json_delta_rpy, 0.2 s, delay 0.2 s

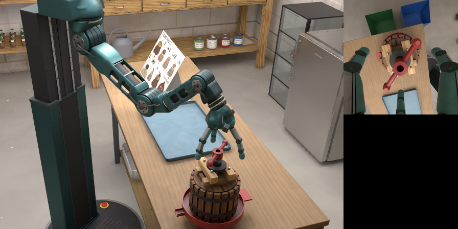R 674 -73 306, 7 -15 -99, -99 -9 -5, 148, tips 0 -85 152, 72 42 153, -73 42 152. Base. Camera 1107 -1163 1143, -42 75 -52, 86 50 2

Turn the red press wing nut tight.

{"arm": {"position": {"x": 2.5, "y": 0.6, "z": 16.5}, "rotation": {"roll": -0.2, "pitch": -0.7, "yaw": 1.3}}}
